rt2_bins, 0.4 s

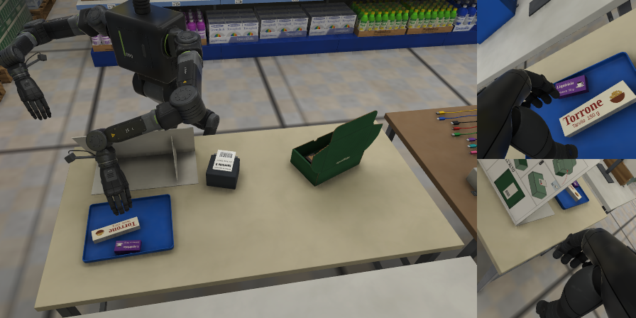R 402 -245 985, 0 0 -100, 34 94 0, 64, tips 15 7 124, 21 86 125, 4 87 125, -12 87 121, -28 88 109. L 565 277 907, 0 0 -100, -58 -81 0, 70, tips 15 -4 125, 21 -89 126, 4 -89 125, -13 -89 122, -27 -91 108. Base. Camera 993 976 1843, -62 -34 -71, -50 87 2

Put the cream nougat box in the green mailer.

0 127 129 128 128 128 128 85 128 128 128 128 128 128 128 128 128 128 128 128 128 128 128 127 129 128 128 128 128 68 128 128 128 128 128 128 128 128 128 128 128 128 128 128 128 135 122 125
